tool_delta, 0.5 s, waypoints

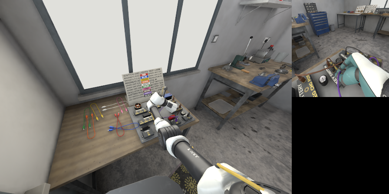R 245 591 586, 35 78 52, 83 0 -56, 0, tips 18 39 124, 18 49 123, 7 45 63, -10 42 56, -22 42 51. Base. Camera 666, 1 63 77, 100 -1 0

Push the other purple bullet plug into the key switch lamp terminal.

R484500513500496500500t497503499i499502502m500499503r500500501l501499502 B500500500
